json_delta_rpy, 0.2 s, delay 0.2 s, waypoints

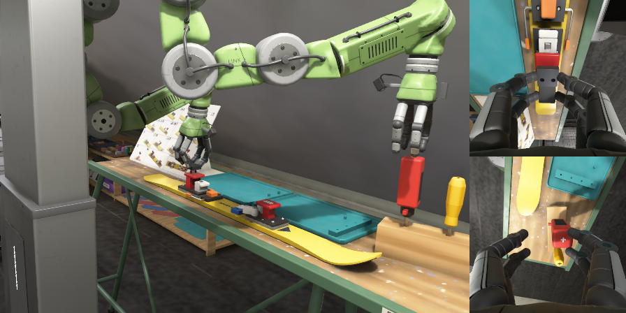R 474 -464 1111, -2 2 -100, 96 27 -1, 61, tips 18 -38 146, 18 39 146, -18 39 146, -18 -39 146. L 375 175 965, 0 18 -98, -100 0 0, 27, tips 18 21 145, 18 -22 146, -18 -20 145, -18 19 146. Base. Camera -359 -856 1249, 65 73 -20, 75 -66 4

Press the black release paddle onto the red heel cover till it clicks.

{"right": {"position": {"x": 0.5, "y": 0.1, "z": -0.2}, "rotation": {"roll": 0.5, "pitch": 0.1, "yaw": 0.7}, "thumb": {"thumb_x": 0.0, "thumb_y": -0.8, "thumb_z": -0.1}, "index": {"index_x": 0.0, "index_y": 1.4, "index_z": 0.0}, "middle": {"middle_x": 0.0, "middle_y": 1.2, "middle_z": 0.0}, "ring": {"ring_x": 0.0, "ring_y": -0.2, "ring_z": 0.0}}, "left": {"position": {"x": 1.7, "y": 0.0, "z": -10.0}, "rotation": {"roll": -0.2, "pitch": -0.2, "yaw": 0.1}, "grip": 0.10, "thumb": {"thumb_x": 0.0, "thumb_y": -33.7, "thumb_z": -18.3}, "index": {"index_x": 0.0, "index_y": 47.5, "index_z": -30.7}, "middle": {"middle_x": 0.0, "middle_y": 45.5, "middle_z": -29.4}, "ring": {"ring_x": 0.0, "ring_y": -45.7, "ring_z": -30.6}}, "base": {"forward": -0.2, "left": -0.3, "turn_left": 0.0}}
